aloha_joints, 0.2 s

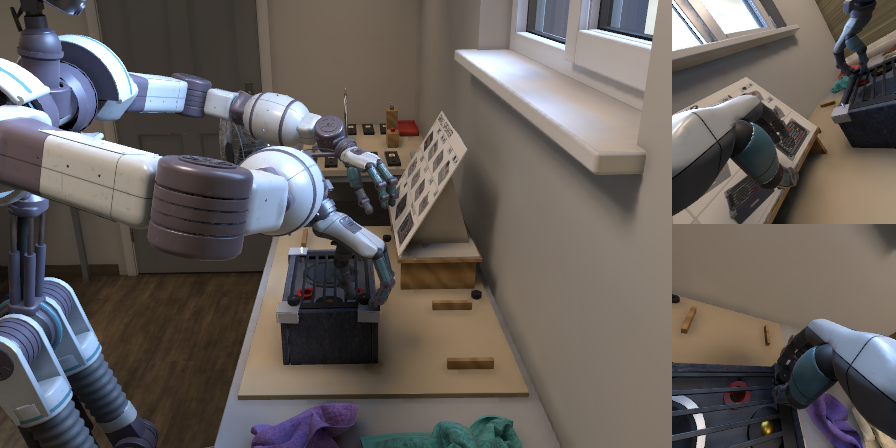R joints 97 36 -104 117 44 -94 115, 631 -83 1007, 3 -2 -100, 88 -48 4, 37, tips 21 30 153, 33 87 154, 9 87 154. L joints 59 74 -62 99 134 -27 -65, 680 356 1034, 32 -35 -88, -58 67 -47, 58, tips 22 -18 153, 34 -97 155, 9 -97 155. Torso joints 551. Base. Camera 607 -1193 1588, -2 93 -37, 100 1 -3
[1.023, 1.296, -1.083, 1.731, 2.333, -0.478, -1.135, 0.49, 0.022, -0.018, 0.153, 0.034, -0.097, 0.155, 0.009, -0.097, 0.155, 1.694, 0.624, -1.813, 2.049, 0.761, -1.633, 2.005, 0.31, 0.021, 0.030, 0.153, 0.033, 0.087, 0.154, 0.009, 0.087, 0.154, 0.551, 0.000, 0.000, 0.000]

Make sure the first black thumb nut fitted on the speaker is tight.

[1.023, 1.296, -1.082, 1.731, 2.334, -0.478, -1.135, 0.49, 0.021, -0.018, 0.153, 0.034, -0.097, 0.155, 0.009, -0.097, 0.155, 1.698, 0.625, -1.809, 2.052, 0.766, -1.636, 2.002, 0.31, 0.021, 0.030, 0.153, 0.033, 0.086, 0.154, 0.009, 0.087, 0.155, 0.551, 0.000, 0.000, 0.000]
